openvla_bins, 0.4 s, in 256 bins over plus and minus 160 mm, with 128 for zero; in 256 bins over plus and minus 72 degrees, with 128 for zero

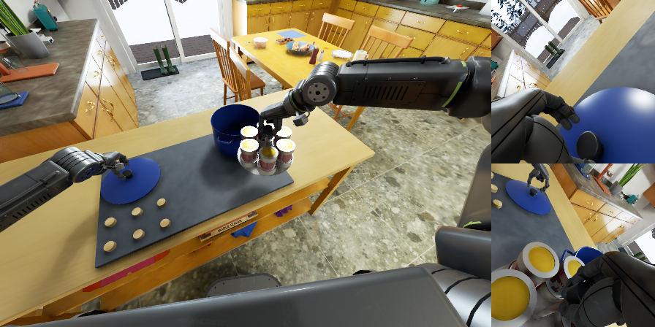R 71 -89 517, 0 62 79, -86 -40 31, 2, tips 15 33 103, 20 49 104, 5 46 104, -8 34 48, -18 34 44. L -447 25 617, -5 57 82, 27 80 -54, 45, tips 13 -10 105, 20 -68 105, 5 -69 105, -8 -34 56, -18 -33 51. Base. Camera 583, 0 -62 -79

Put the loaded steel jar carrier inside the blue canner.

110 91 129 128 135 137 0 128 128 128 128 128 128 128 128 128 127 129 127 128 129 127 128 128 128 128 128 128 145 128 128 128 128 128 128 128 128 128 128 128 128 128 128 128 128 128 128
